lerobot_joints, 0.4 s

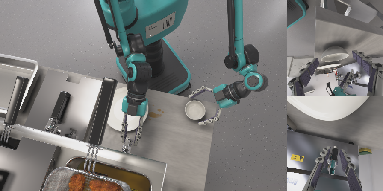R joints 15 30 160 -31 46 42, 555 -419 108, 57 -54 -62, 69 72 0, 34. L joints -11 58 141 48 93 -93, 579 -127 30, -20 -72 -67, 96 -26 0, 108. Torso joints 221. Camera 703 -396 911, -31 12 -94, 51 86 -6
{"right_j1.pos": 15.1, "right_j2.pos": 30.0, "right_j3.pos": 159.7, "right_j4.pos": -31.5, "right_j5.pos": 46.2, "right_j6.pos": 41.8, "right_grip.pos": 29, "left_j1.pos": -11.5, "left_j2.pos": 58.0, "left_j3.pos": 140.5, "left_j4.pos": 47.9, "left_j5.pos": 92.6, "left_j6.pos": -92.6, "left_grip.pos": 93, "t1.pos": 221.0}

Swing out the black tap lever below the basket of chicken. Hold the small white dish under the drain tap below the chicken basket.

{"right_j1.pos": 15.1, "right_j2.pos": 30.0, "right_j3.pos": 159.7, "right_j4.pos": -31.4, "right_j5.pos": 46.2, "right_j6.pos": 41.8, "right_grip.pos": 11, "left_j1.pos": -11.5, "left_j2.pos": 58.0, "left_j3.pos": 140.6, "left_j4.pos": 47.9, "left_j5.pos": 92.7, "left_j6.pos": -92.6, "left_grip.pos": 62, "t1.pos": 221.0}
